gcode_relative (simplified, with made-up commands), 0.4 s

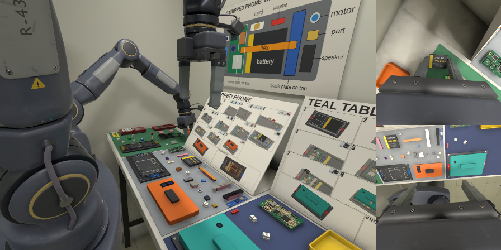R 339 -165 295, 0 0 -100, 0 -100 0, 110. L 588 272 17, 13 -22 -97, -85 -52 0, 43. Base. Camera 114 -512 348, 48 83 -28, 87 -50 3

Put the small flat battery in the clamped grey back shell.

T2 G91 G1 X-20.9 Y2.7 Z29.8 A0.0 B0.1 C4.5 S39.1
